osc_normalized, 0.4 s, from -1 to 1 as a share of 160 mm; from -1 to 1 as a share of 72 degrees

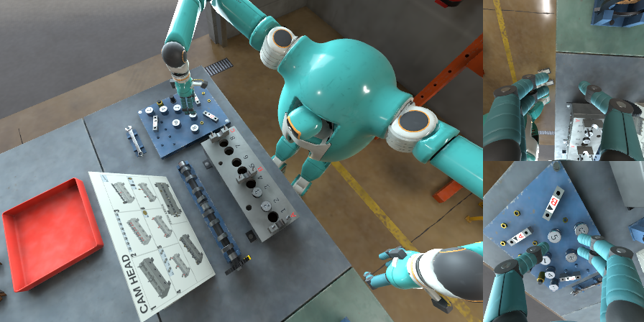R 326 -411 121, -1 1 -100, 73 68 0, 43, tips 0 -31 145, 12 29 146, -12 30 147. L 380 384 211, 0 1 -100, 97 -26 -1, 46, tips 0 33 146, 12 -31 147, -12 -31 147. Base. Camera 597 123 822, -29 -29 -91, -68 73 -1

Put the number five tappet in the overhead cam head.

[-0.033, -0.155, -0.307, 0.003, -0.002, 0.095, 0.31, 0.000, 0.000, 0.000, 0.000, 0.000, 0.000, 0.000, 0.000, 0.000, 0.000, 0.000, 0.000, 0.000, 0.000, 0.000, 0.27, 0.000, 0.000, 0.000, 0.000, 0.000, 0.000, 0.000, 0.000, 0.000, 0.000, 0.000, 0.000]
